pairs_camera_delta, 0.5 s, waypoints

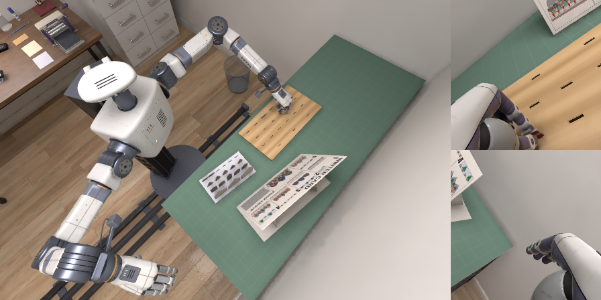R -202 336 650, 8 39 92, 94 27 -19, 96, tips 15 -12 123, 21 106 124, 4 106 125, -13 107 122, -28 104 102. L 300 -207 1203, 15 44 88, -76 -52 39, 0, tips 15 -39 125, 16 -54 126, 7 -44 74, -10 -40 66, -21 -39 60. Base. Camera 1877, -8 -39 -92

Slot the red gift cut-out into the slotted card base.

R: position x=+0 y=+0 z=+0 | L: position x=-1 y=-8 z=-17 thumb thumb_x=+1 thumb_y=-11 thumb_z=-4 index index_x=+1 index_y=+7 index_z=-3 middle middle_x=+0 middle_y=+0 middle_z=-3 ring ring_x=+0 ring_y=+0 ring_z=-4 little little_x=+1 little_y=+0 little_z=-3 | base forward=+0 left=+0 turn_left=+0.0
